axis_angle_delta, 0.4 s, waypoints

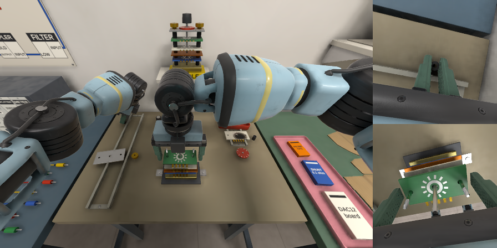R 441 19 108, 0 0 -100, 0 -100 0, 108. L 701 304 21, -1 50 -87, 100 0 0, 12. Base. Head 0 43. Camera 217 0 443, 73 0 -68, 0 -100 0

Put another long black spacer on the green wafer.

right position: -1.0 -0.4 5.0; rotation: -0.20 -0.22 -0.96 1.3
left position: -1.8 -1.6 3.4; rotation: 0.01 0.00 -1.00 7.5; gripper: 0.0
head: 0.0 -0.1
